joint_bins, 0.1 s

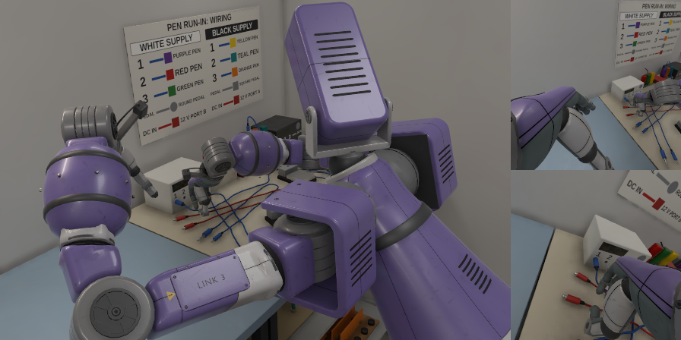R joints 111 25 -74 101 42 -102 92, 592 -55 839, 2 7 -100, 90 -43 -2, 12, tips 17 27 106, 18 64 106, 6 43 74, -10 40 65. L joints 121 77 -44 114 108 -81 44, 451 232 1077, -8 -49 -87, -99 17 0, 96, tips 15 12 123, 21 -106 124, 4 -106 125, -13 -107 122. Torso joints 276. Base. Camera -259 741 1456, 58 -71 -40, -79 -62 -5

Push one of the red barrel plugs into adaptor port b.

128 128 127 128 127 128 127 13 128 132 126 129 124 126 128 128 126 128 128 126 128 128 128 128 128 128 128 255 128 128 128 128 128 128 128 128 128 128 128 128 128 128 128 128
